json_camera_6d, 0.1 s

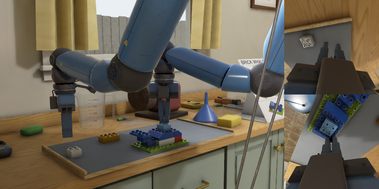R 74 83 1013, 2 99 13, -99 0 13, 8. L -231 117 946, 2 99 13, -30 -12 95, 21. Base. Camera 303, -2 -99 -14
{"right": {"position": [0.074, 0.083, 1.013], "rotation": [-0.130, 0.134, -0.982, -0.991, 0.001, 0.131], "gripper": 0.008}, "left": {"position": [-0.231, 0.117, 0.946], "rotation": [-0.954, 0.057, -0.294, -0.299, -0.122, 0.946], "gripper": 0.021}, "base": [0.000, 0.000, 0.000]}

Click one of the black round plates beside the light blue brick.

{"right": {"position": [0.074, 0.085, 1.012], "rotation": [-0.131, 0.134, -0.982, -0.991, 0.000, 0.132], "gripper": 0.000}, "left": {"position": [-0.230, 0.117, 0.945], "rotation": [-0.954, 0.056, -0.294, -0.299, -0.122, 0.946], "gripper": 0.021}, "base": [0.000, 0.000, 0.000]}
